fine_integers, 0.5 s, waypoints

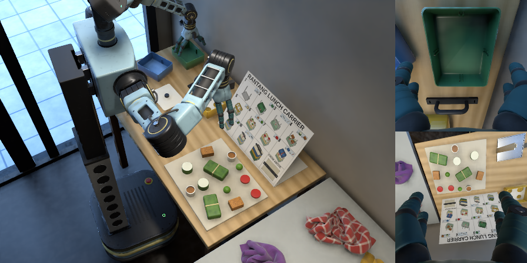R 326 -325 1236, 0 0 -100, 0 100 0, 112, tips 19 -66 131, 19 66 131, -19 66 131, -19 -66 131. L 535 399 893, 0 -1 -100, 99 17 0, 112, tips 19 78 124, 19 -78 124, -19 -78 124, -19 78 124. Base. Camera -138 -1168 2312, 26 57 -78, 91 -41 0
32619,-32513,123615,-5,-31402,-12,11170,1858,-6584,13116,1857,6569,13122,-1857,6569,13122,-1857,-6568,13122,53514,39925,89265,20192,24023,-86,11170,1855,7791,12392,1857,-7813,12363,-1857,-7814,12362,-1857,7816,12356,0,0,0

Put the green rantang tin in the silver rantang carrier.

32670,-32513,123603,-7,-31392,-7,11170,1858,-6583,13117,1857,6567,13122,-1857,6567,13122,-1857,-6567,13123,53644,39951,85278,20129,24140,-9,11170,1855,7854,12313,1857,-7736,12355,-1857,-7736,12354,-1857,7744,12347,-17,-7,-1
